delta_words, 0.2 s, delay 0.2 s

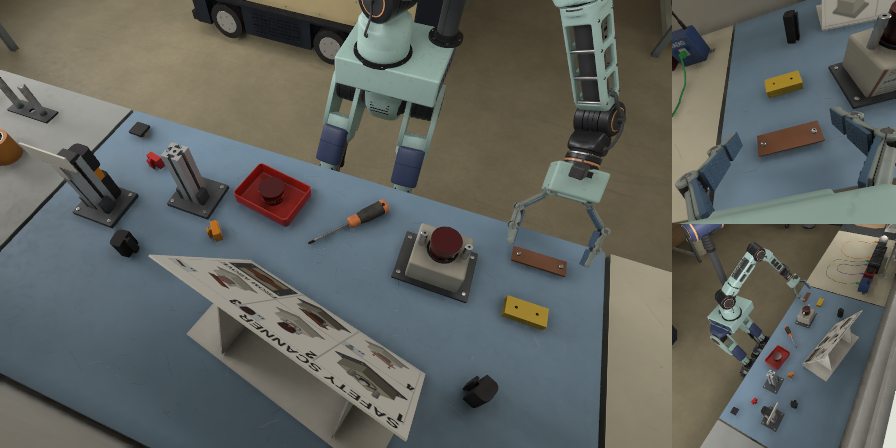R 429 725 387, -28 64 -72, -93 1 37, 134. Base. Camera 1573, 0 84 53, 100 0 0

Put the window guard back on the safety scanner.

R down 30 tipaway 0 B500500500
